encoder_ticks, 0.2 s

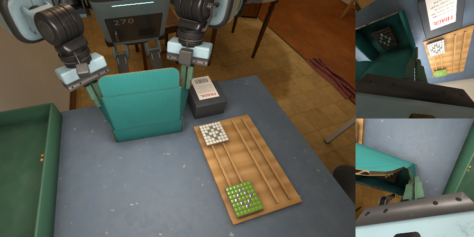R joints 150 29 -109 79 -72 76 18, 638 -168 974, 23 9 -97, 48 -87 3, 3. L joints 133 17 -77 68 86 -95 18, 649 88 993, 22 -10 -97, 54 84 3, 4. Torso joints 307. Base. Camera 1056 -58 1404, -57 17 -81, 26 96 2
3754,2379,807,2947,1225,2917,2247,3,3561,2246,1167,2827,3032,969,2255,4,307,0,0,2048

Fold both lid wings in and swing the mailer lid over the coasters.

3768,2370,791,2977,1208,2906,2384,6,3559,2247,1159,2868,3003,972,2397,6,307,0,0,2048
